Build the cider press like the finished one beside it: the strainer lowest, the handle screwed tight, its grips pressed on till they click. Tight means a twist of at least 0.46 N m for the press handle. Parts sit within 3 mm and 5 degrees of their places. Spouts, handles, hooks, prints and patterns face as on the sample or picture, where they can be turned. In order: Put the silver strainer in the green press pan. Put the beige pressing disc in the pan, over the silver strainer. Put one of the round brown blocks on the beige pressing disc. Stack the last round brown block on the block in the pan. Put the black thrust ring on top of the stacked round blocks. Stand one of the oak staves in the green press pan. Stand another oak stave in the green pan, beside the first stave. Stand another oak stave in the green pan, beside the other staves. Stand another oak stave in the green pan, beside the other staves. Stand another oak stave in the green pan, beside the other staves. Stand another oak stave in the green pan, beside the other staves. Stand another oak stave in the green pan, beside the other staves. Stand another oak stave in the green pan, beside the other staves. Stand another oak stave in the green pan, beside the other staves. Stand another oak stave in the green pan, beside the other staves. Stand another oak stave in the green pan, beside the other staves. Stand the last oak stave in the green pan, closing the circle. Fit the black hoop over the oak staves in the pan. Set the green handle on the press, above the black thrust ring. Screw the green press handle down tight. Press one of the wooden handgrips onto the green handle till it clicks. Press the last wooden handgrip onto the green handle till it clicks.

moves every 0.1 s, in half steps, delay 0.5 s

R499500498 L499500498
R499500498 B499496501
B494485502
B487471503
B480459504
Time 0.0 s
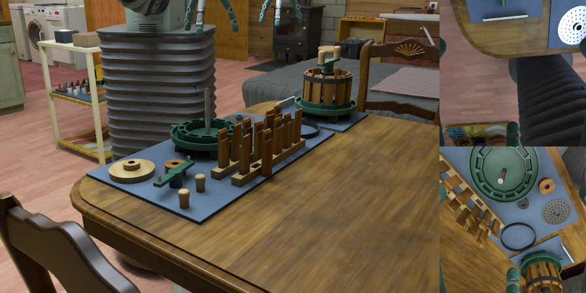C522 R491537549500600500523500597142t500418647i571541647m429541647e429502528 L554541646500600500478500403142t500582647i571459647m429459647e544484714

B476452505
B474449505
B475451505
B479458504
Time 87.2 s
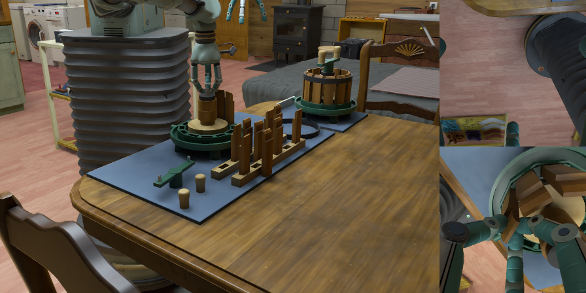C522 R489584559501600503492503400007t500485646i509506644m495507646e447505504 L523541670500600500480500402142t500582647i571459647m429459647e506485738

R499496498
R497482499
R499462498e495474503
R502438499500504500500i501501500
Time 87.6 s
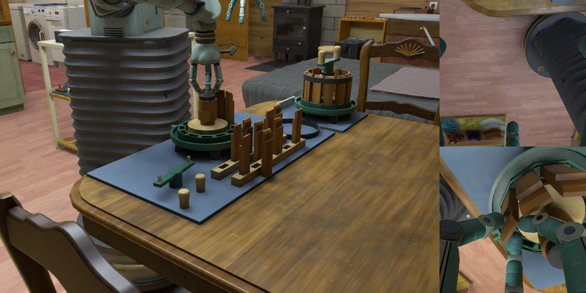C522 R489584559501600503492503400021t500479646i514509645m485510646e447505504 L523541670500600500480500402142t500582647i571459647m429459647e506485738

R507424497500508500500t500498500i502501500m498501500
R521436493500520500500
R534460488500532500500
R543482484500542500500
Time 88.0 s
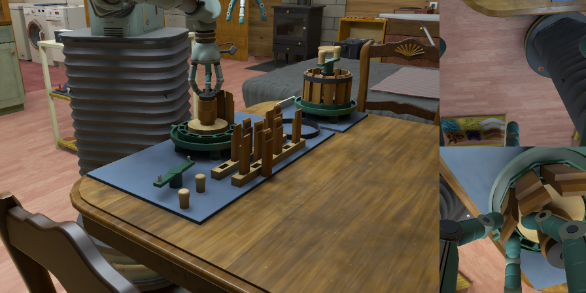C522 R489583559501600503492503400024t500480646i517510646m483510646e447504504 L523541670500600500480500402142t500582647i571459647m429459647e506485738

R548492484499546503500
R550498484499548503500
R551498483500548500500
R551498481500548500500
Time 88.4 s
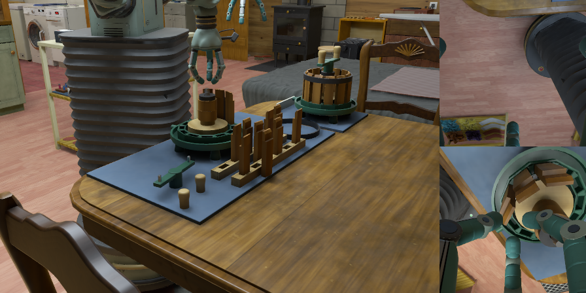C522 R491573558502600503487503401026t500479646i518510646m482511647e445499504 L523541670500600500480500402142t500582647i571459647m429459647e506485738

R551498481500548500500
R551500481500548500500
R550502484500548500500
R550504484500548500500
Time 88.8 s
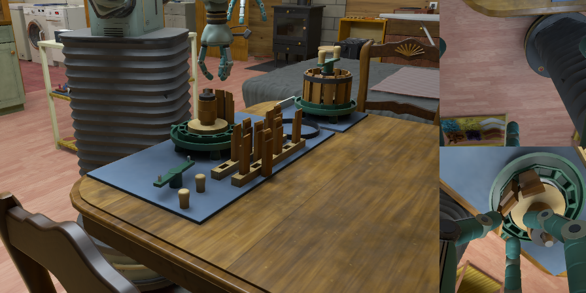C522 R500571555501600502459502409028t500478646i519511646m481512647e450498507 L523541670500600500480500402142t500582647i571459647m429459647e506485738

R549504482500548500500
R549508482498548501500
R549510482498548501500
R550512484499548498500
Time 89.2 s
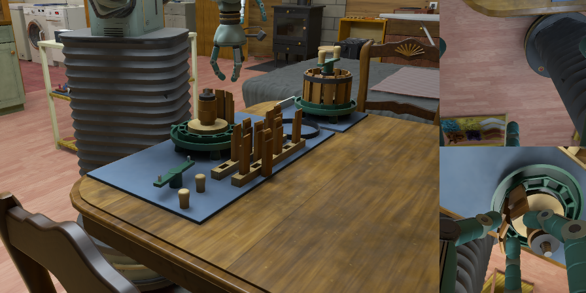C522 R508571552501600502437502422028t500478646i519511646m481512647e453499508 L523541670500600500480500402142t500582647i571459647m429459647e506485738

R549512482499548498500
R549512482499548498500
R547512483500548500500
R547512483500548500500
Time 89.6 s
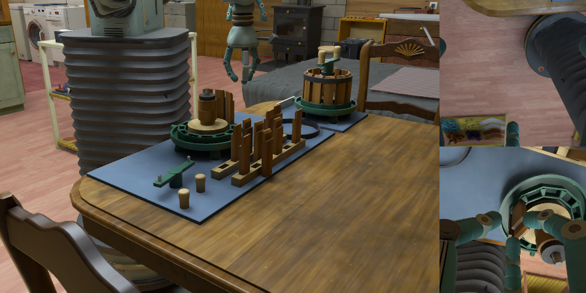C522 R517572550501600502418502443028t500478646i519511646m481512647e458500511 L523541670500600500480500402142t500582647i571459647m429459647e506485738

R547512483500550500500
R549512482500550500500
R549512482499548498500
R550514484499548498500
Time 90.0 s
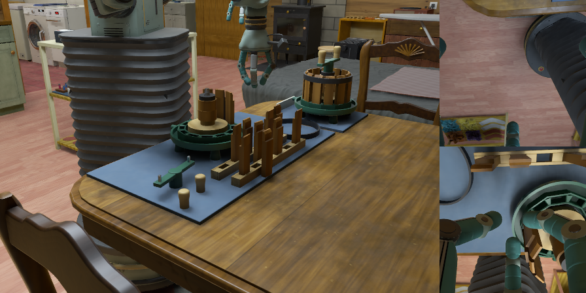C522 R527575546501600501404501472028t500478646i519511646m481512647e465503515 L523541670500600500480500402142t500582647i571459647m429459647e506485738

R549512482499548498500
R547514483500548500500
R547512483500548500500
R547514483499548498500
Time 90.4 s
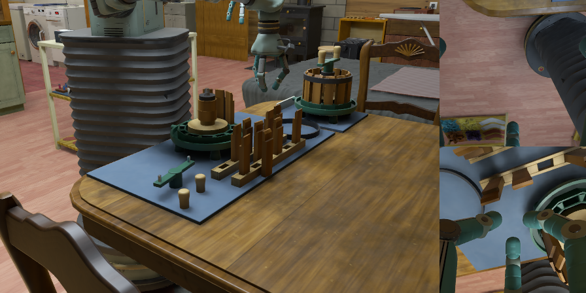C522 R536577543501600500400501501028t500478646i519511646m481512647e471506519 L523541670500600500480500402142t500582647i571459647m429459647e506485738

R549512482499548498500
R545516483499544498500
R538520487499538498500
R524516491499526498500
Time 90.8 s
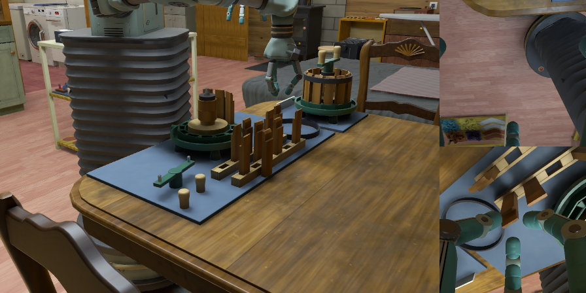C522 R545580541501600500404501530028t500478646i519511646m481512647e477509524 L523541670500600500480500402142t500582647i571459647m429459647e506485738

hold
hold
hold
R497498499500500500500
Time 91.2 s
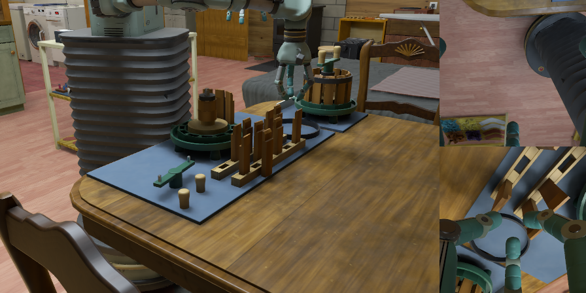C522 R552582538501600499415501552028t500478646i519511646m481512647e482512529 L523541670500600500480500402142t500582647i571459647m429459647e506485738

hold
hold
hold
R496506500
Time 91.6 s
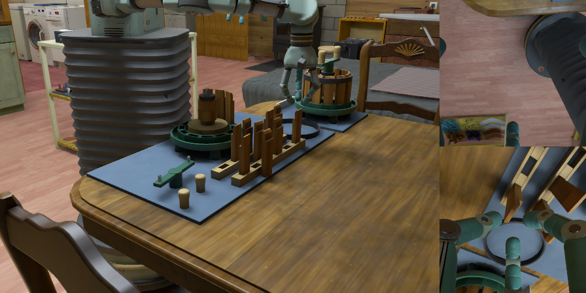C522 R556584537502600499421502561028t500478646i519511646m481512647e485514533 L523541670500600500480500402142t500582647i571459647m429459647e506485738

R496518500
R496534497
R496544497500498500500
R497542499
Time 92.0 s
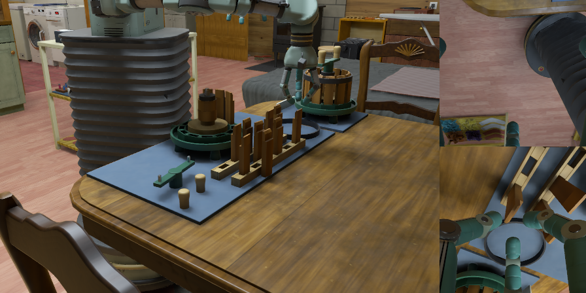C522 R556584537501600499421502562028t500478646i519511646m481512647e485514533 L524541670500600500480500402142t500582647i571459647m429459647e506485738

R498532501
R497518499
hold
hold
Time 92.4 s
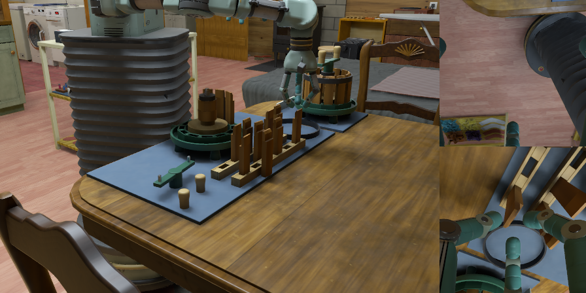C522 R556589537501600499421502561028t500478646i519511646m481512647e485517533 L523541670500600500480500402142t500582647i571459647m429459647e506485738

Rt500503500i497498500m503498500
Rt500504500i496498500m504497500
hold
Rt500504500i496498500m504497500
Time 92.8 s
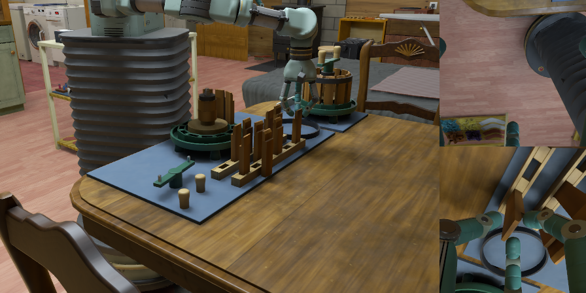C522 R556594537501600499421502561028t500478646i519511646m481512647e486520534 L524541670500600500480500402142t500582647i571459647m429459647e506485738

Rt500504500i496498500m504497500
Rt500504500i496498500m504498500
Rt500504500i496498500m505498500
Rt500500501i496498500m505497500
Rt500499500i496497500m501499500
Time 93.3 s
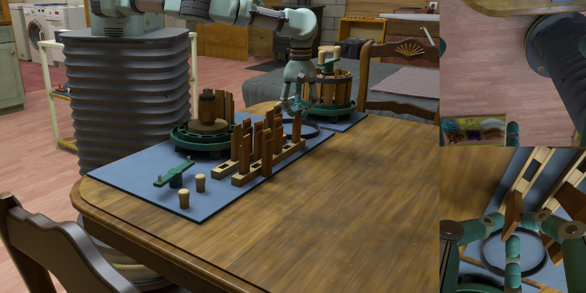C522 R556594537501600499421502561021t500481646i516509646m484509647e486520534 L523541670500600500480500402142t500582647i571459647m429459647e506485738

Ri495497500
Ri495497499
Ri495496500
Rt500507497i492495495m508495495
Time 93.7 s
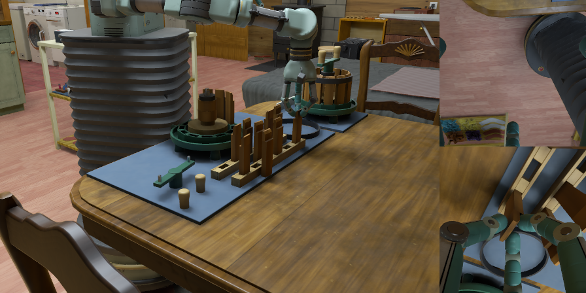C522 R556594537501600499421502561013t500485646i512507647m488507647e486520534 L523541670500600500480500402142t500582647i571459647m429459647e506485738

Rt500519490i479487483m523487484
Rt500529482i469481468m533481471
Rt500530479i467479465m533481468
R496494502
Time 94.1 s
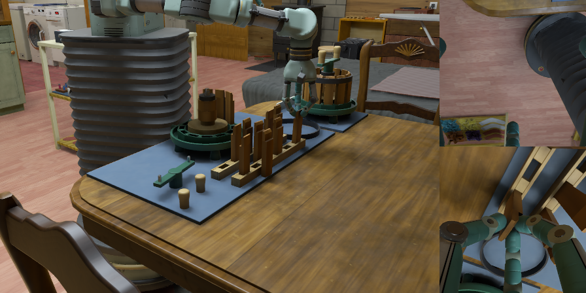C522 R556594537501600499421502561010t500483647i508506647m489506647e486520534 L523541670500600500480500402142t500582647i571459647m429459647e506485738

R496474500t500529480
R496448500
R488414499500504500500
R478390504500506500500
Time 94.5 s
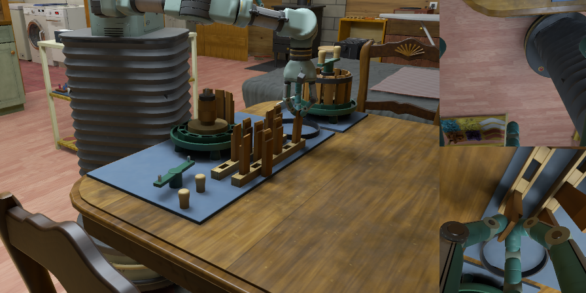C522 R556594537501600499421502561002t500486646i504504645m494504644e486520534 L523541670500600500480500402142t500582647i571459647m429459647e506485738

R467374504500508500500t500528481
R460370505500510500500
R457370507500512500500
R453374509500512500500
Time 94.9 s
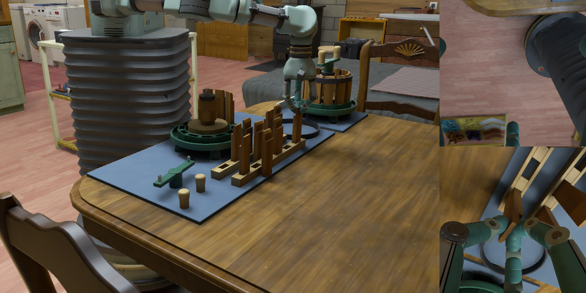C522 R555589537501600499421502561002t500487645i504504645m494504644e485516533 L524541670500600500480500402142t500582647i571459647m429459647e506485738

R442388509500512500500e458424480
R431404512501512502500e448436473
R412430515501512502500e438454461
R397450519501512502500e429470451
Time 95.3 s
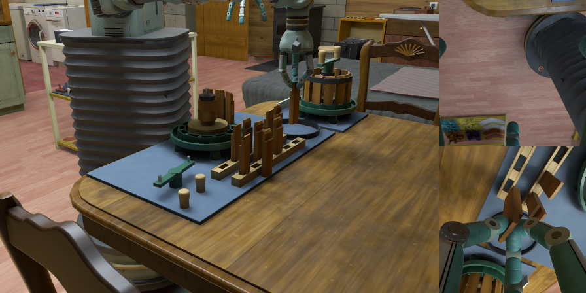C522 R551568538502600499424502565002t500487645i504504645m494504644e479502528 L523541670500600500480500402142t500582647i571459647m429459647e506485738

R382472522500510500500e422484446
R372486524500512500500
R366496525501512502500
R364498526503512501500
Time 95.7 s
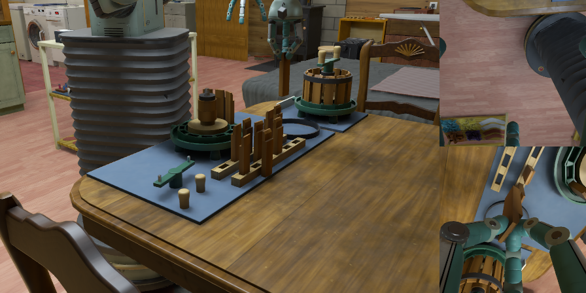C522 R541550540502600498429502570002t500487645i504504645m494504644e470490522 L524541670500600500480500402142t500582647i571459647m429459647e506485738

R362498527503510501500
R364500526501510502500
R367504527501512502500
R373514526501512502500
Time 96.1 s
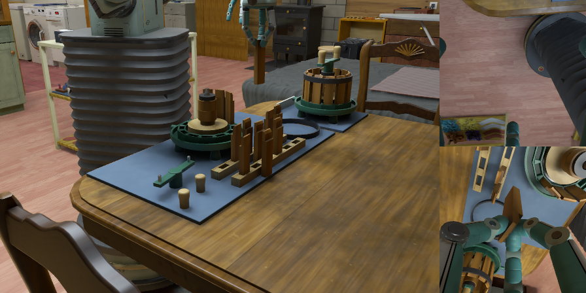C522 R524545543502600498433503574002t500487645i504504645m494504644e459488515 L523541670500600500480500402142t500582647i571459647m429459647e506485738

R389540523501512502500
R410570520501512502500
R440596523501512502500e490544487
R465610529501510502500
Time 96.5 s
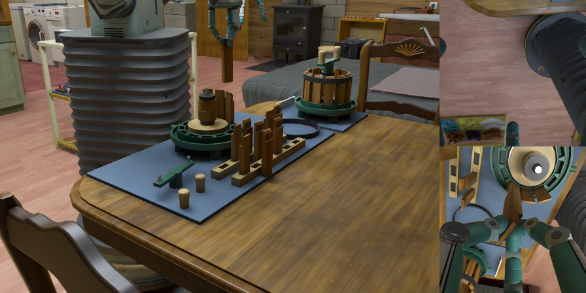C522 R498545548502600498439502579002t500487645i504504645m494504644e441491505 L523541670500600500480500402142t500582647i571459647m429459647e506485738

R486610535500510500500
R497602537500508500500
R501568526
R500534513
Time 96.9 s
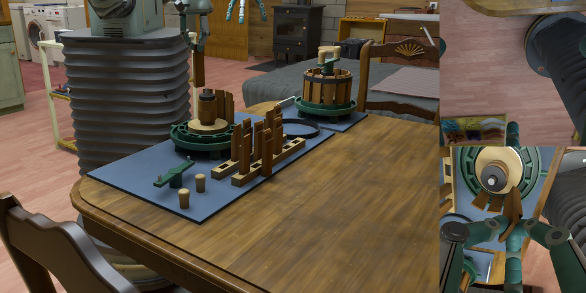C522 R482551552501600498444502583002t500487645i504504645m494504644e434496501 L523541670500600500480500402142t500582647i571459647m429459647e506485738

R499508503502500499500
hold
hold
hold
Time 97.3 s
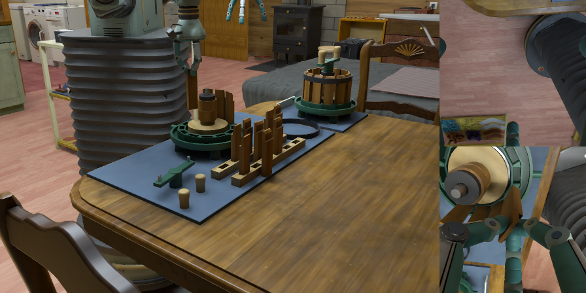C522 R478570557501600498449502586002t500487645i504504645m494504644e438504501 L523541670500600500480500402142t500582647i571459647m429459647e506485738

R504504498502496499500
R508510498503492501500
R507518497
R505522497
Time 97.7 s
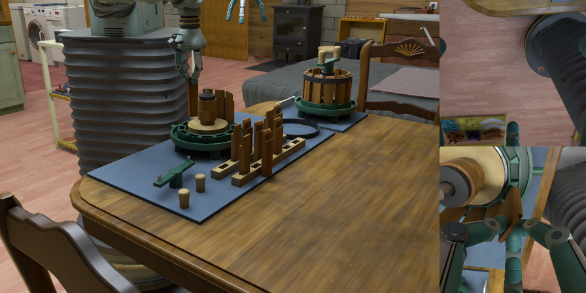C522 R478575559501600498450502586002t500487645i504504645m494504644e440506501 L523541670500600500480500402142t500582647i571459647m429459647e506485738

R502528499
R500534500
R498534501
R497528499
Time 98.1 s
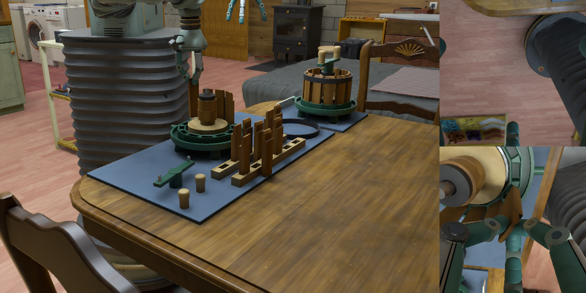C522 R479576559501600500447501585002t500487645i504504645m494504644e440507501 L523541670500600500480500402142t500582647i571459647m429459647e506485738

R497516499
hold
hold
hold
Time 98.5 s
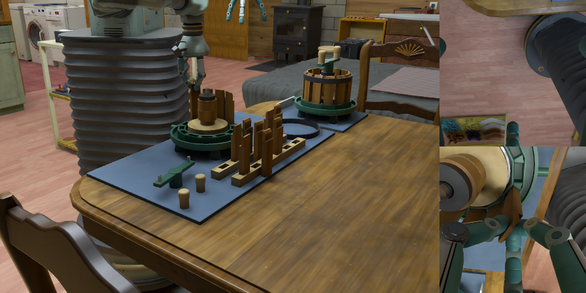C522 R480581558500600500447500585002t500487645i504504645m494504644e442510501 L523541670500600500480500402142t500582647i571459647m429459647e506485738

Rt500522486i474483476m525485478
Rt500508496i490494493m510494494
Rt500499500i501500500m499500500
Rt500498500i502501500m498501500
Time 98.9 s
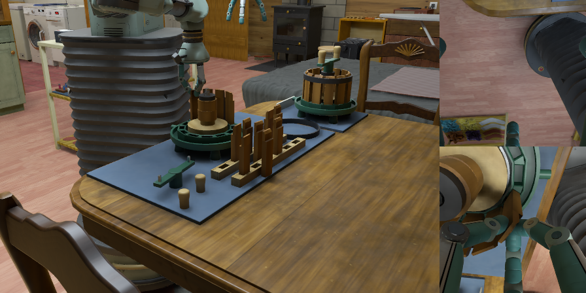C522 R480584558500600500447500585002t500487645i504504645m494504644e442511501 L523541670500600500480500402142t500582647i571459647m429459647e506485738

Rt500497500i502501500m497501500
Rt500497500i503502500m497502500
Rt500494500i510505500m493504501
Rt500494500i510504500m493504501
Rt500498501i509503501m493503502
Rt500501501
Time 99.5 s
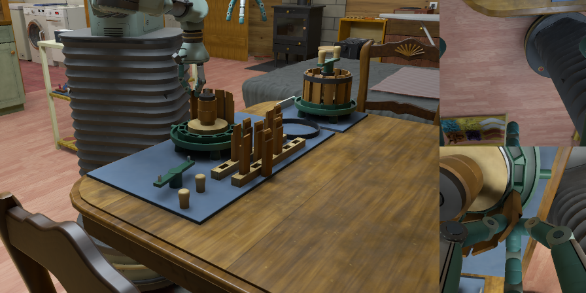C522 R480584558500600500447500585006t500484646i506506646m492505645e442511501 L523541670500600500480500402142t500582647i571459647m429459647e506485738

hold
R498486501
R500468500
R502438499500498500500e494464501
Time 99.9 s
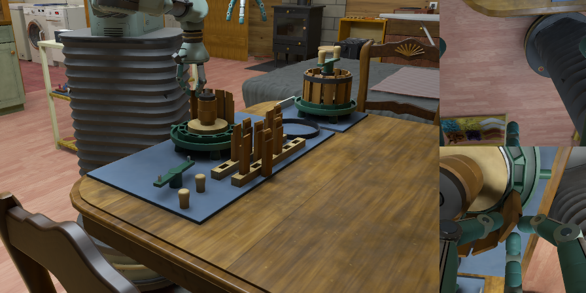C522 R480584558500600500447500585019t500479646i513509646m487509645e442511501 L523541670500600500480500402142t500582647i571459647m429459647e506485738

R506418495t500499500i502501500m498501500e494452505
R536422483500492500500
R570442470500488500500
R598466459500482500500t500499500
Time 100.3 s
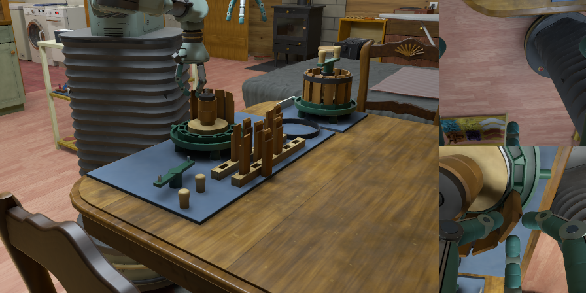C522 R480583558500600500447500585024t500479647i517510647m483510647e442510501 L523541670500600500480500402142t500582647i571459647m429459647e506485738

R611482455499480498500
R615498453499480498500
R612510452499480498500
R610522451499480498500
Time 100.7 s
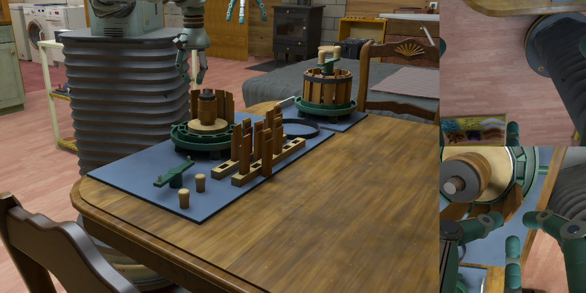C522 R483571557501600500444501583027t500479647i519511647m481511647e441503502 L523541670500600500480500402142t500582647i571459647m429459647e506485738

R608534452499480498500
R605546456499480498500e567516535
R601554457499480498500
R592560461496480497500
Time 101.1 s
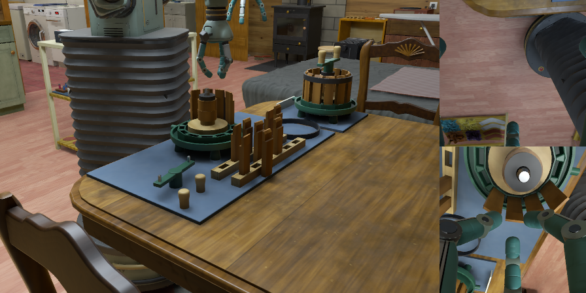C522 R502569550500600500435500576028t500478647i519511647m481511647e450501506 L524541670500600500480500402142t500582647i571459647m429459647e506485738

R579560466496484497500
R551544476498490496500
R525522488
hold
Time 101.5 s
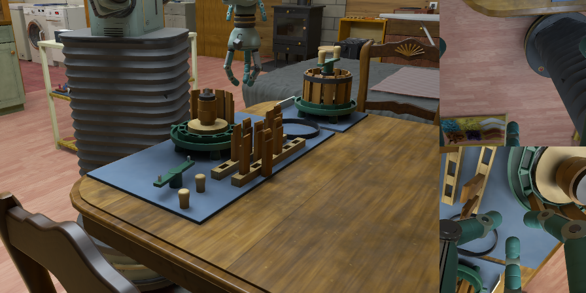C522 R521575542500600500427500568028t500478647i519511647m481511647e461504511 L523541670500600500480500402142t500582647i571459647m429459647e506485738

hold
R497498499500500500500
hold
hold
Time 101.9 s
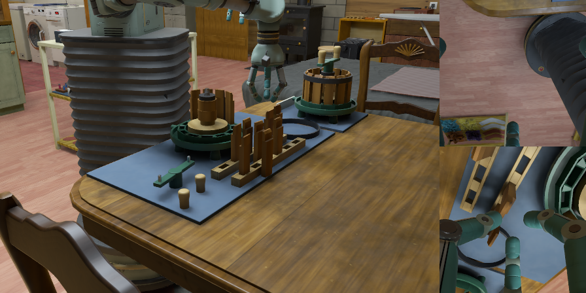C522 R534584536501600499421501562028t500478647i519511647m481511647e468509516 L524541670500600500480500402142t500582647i571459647m429459647e506485738

hold
R497506499
R497516499
R497534499
